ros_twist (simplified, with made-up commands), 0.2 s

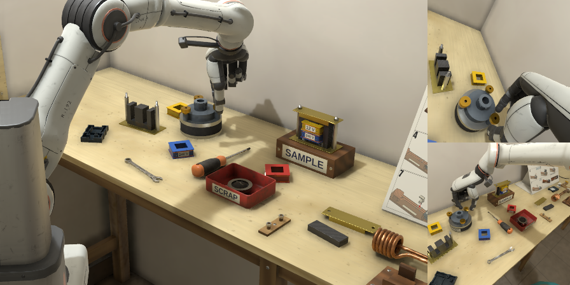R 644 -422 90, 0 -1 -100, 100 0 0, 18, tips 21 39 177, 21 94 178, 9 62 103, -14 57 93, -30 56 81. Base. Camera -1066 -263 799, 90 -8 -43, -8 -100 1

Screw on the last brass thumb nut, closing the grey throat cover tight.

twist: {linear: {x: 0.000, y: 0.001, z: -0.003}, angular: {x: -0.02, y: -0.03, z: 1.19}}
gripper: {position: 0.018}
thumb: {thumb_x: 0.000, thumb_y: 0.000, thumb_z: 0.000}
index: {index_x: 0.000, index_y: 0.000, index_z: 0.000}
middle: {middle_x: 0.000, middle_y: 0.000, middle_z: 0.000}
ring: {ring_x: 0.000, ring_y: 0.000, ring_z: 0.007}
little: {little_x: -0.003, little_y: 0.001, little_z: 0.005}
cmd_vel: {linear: {x: 0.000, y: 0.000}, angular: {z: 0.00}}
